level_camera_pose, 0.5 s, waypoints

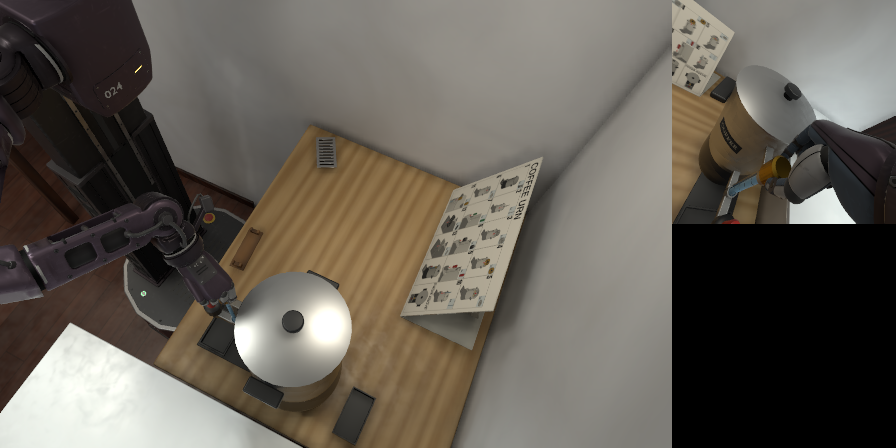R -163 816 287, 0 100 0, 70 0 -71, 14, tips 14 21 104, 12 56 106, 5 38 53, -9 36 47, -18 35 42. Base. Camera 1152, 4 88 47, 100 -5 0
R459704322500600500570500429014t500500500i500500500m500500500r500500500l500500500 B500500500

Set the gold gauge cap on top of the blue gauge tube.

R459704322500600500586500448022t500494500i500507500m500500502r501499501l501499501
